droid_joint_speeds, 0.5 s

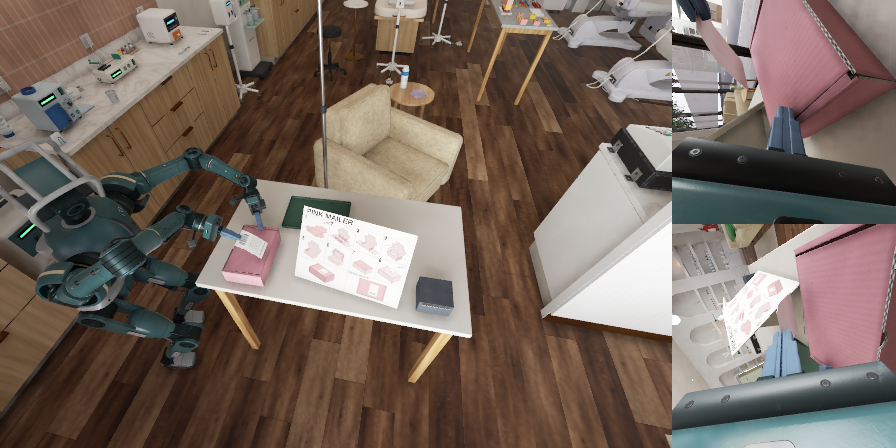R joints 126 6 -116 107 -121 86 28, 530 -24 1020, 87 -23 -43, -42 10 -90, 0. L joints 89 43 -93 79 -37 44 25, 593 90 938, 24 -85 -47, -11 46 -88, 0. Torso joints 288. Base. Camera 847 -754 1929, 5 64 -76, 100 -8 0

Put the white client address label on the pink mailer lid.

[-0.06, -0.04, -0.04, 0.03, -0.06, 0.03, 0.10, 1.00, -0.01, 0.00, 0.00, 0.00, 0.00, 0.00, -0.01, 1.00, 0.000, 0.000, 0.000, 0.000]
